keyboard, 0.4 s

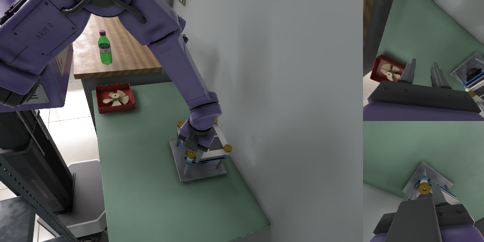R 104 546 384, 1 100 0, -88 1 47, 40. L 8 502 774, 0 100 0, 67 0 -75, 40. Base. Camera 696, 9 71 69, 99 -13 0

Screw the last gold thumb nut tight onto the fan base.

R> q17
